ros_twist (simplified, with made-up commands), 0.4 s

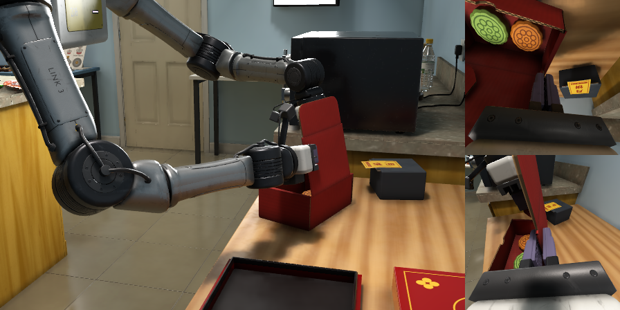R 545 21 158, 56 82 -9, 81 -53 24, 7. L 590 181 143, 28 -18 -94, 50 87 -1, 2. Base. Camera 454 -1043 453, -7 96 -27, 100 7 0

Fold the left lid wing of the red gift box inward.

right_twist: {linear: {x: -0.039, y: 0.027, z: -0.023}, angular: {x: -0.37, y: -0.57, z: 0.01}}
right_gripper: {position: 0.004}
left_twist: {linear: {x: -0.027, y: 0.019, z: -0.054}, angular: {x: -0.38, y: -0.54, z: -0.01}}
left_gripper: {position: 0.000}
cmd_vel: {linear: {x: 0.000, y: 0.000}, angular: {z: 0.000}}
